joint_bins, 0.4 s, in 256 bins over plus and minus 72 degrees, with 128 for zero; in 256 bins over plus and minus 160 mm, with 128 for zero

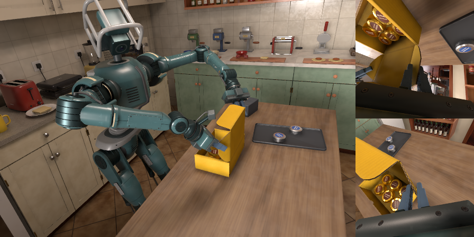R joints 116 50 -128 104 -78 21 3, 565 -154 1030, 52 54 -66, 70 -71 -2, 12. L joints 101 49 -109 98 -80 30 -4, 578 122 1026, 47 -58 -66, 76 65 -3, 12. Torso joints 412. Base. Camera 779 -832 1512, -44 78 -45, 89 45 -10

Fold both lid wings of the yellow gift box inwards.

127 125 132 141 61 145 214 24 130 126 127 142 72 138 201 25 128 128 128 128
